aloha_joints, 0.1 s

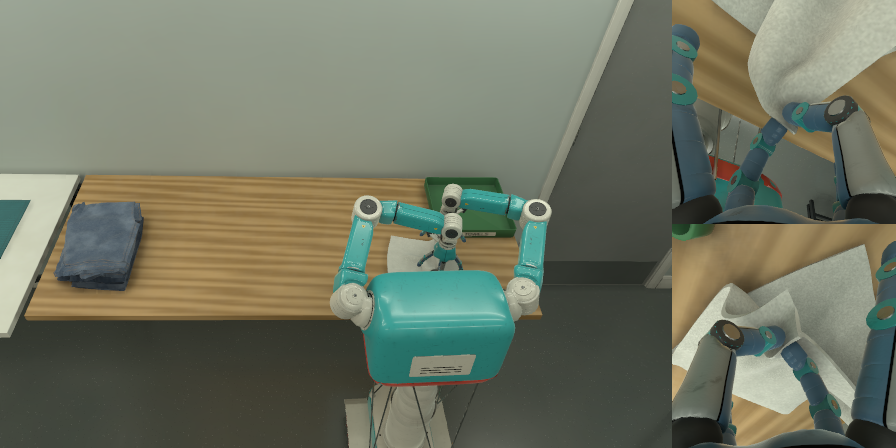R joints 99 48 -81 97 -78 85 83, 472 -134 105, -1 -1 -100, -97 25 0, 1, tips 0 -8 120, 83 0 119, 0 6 118, -79 0 121. L joints 113 14 -76 96 -74 84 90, 303 -88 126, 0 0 -100, 97 -24 0, 0, tips 0 8 119, 76 0 122, 0 -5 118, -75 0 122. Torso joints 355. Base. Camera -959 441 1643, 70 -8 -71, -7 -100 4
[1.966, 0.251, -1.331, 1.682, -1.285, 1.458, 1.577, 0.00, 0.000, 0.008, 0.119, 0.076, 0.000, 0.122, 0.000, -0.005, 0.118, -0.075, 0.000, 0.122, 1.727, 0.834, -1.420, 1.691, -1.354, 1.489, 1.448, 0.01, 0.000, -0.008, 0.120, 0.083, 0.000, 0.119, 0.000, 0.006, 0.118, -0.079, 0.000, 0.121, 0.355, 0.000, 0.000, 0.000]

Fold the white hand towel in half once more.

[1.970, 0.250, -1.329, 1.689, -1.284, 1.457, 1.586, 0.00, 0.000, -0.014, 0.102, 0.076, 0.000, 0.121, 0.000, 0.025, 0.088, -0.075, 0.000, 0.122, 1.729, 0.838, -1.419, 1.702, -1.354, 1.488, 1.456, 0.00, 0.000, 0.014, 0.101, 0.083, 0.000, 0.119, 0.000, -0.025, 0.089, -0.079, 0.000, 0.121, 0.355, -0.026, 0.000, 0.000]
